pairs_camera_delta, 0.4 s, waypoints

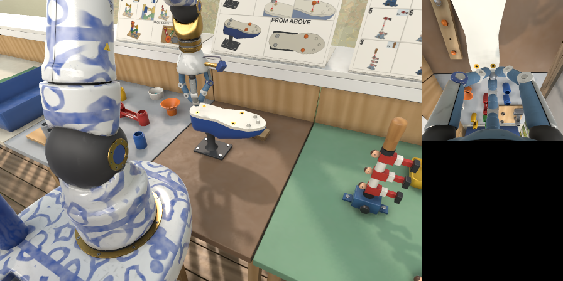R -43 -122 799, 7 78 62, -87 35 -35, 12, tips 0 -13 146, 12 7 146, -12 7 146. Base. Camera 589, -7 -79 -61

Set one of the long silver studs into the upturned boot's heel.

position x=-1 y=+2 z=+3 rotation rx=-0.1 ry=-0.1 rz=+0.1 grip=-12 thumb thumb_x=+0 thumb_y=+8 thumb_z=-3 index index_x=-10 index_y=-6 index_z=-5 middle middle_x=+10 middle_y=-6 middle_z=-5 | base forward=+0 left=+0 turn_left=+0.0
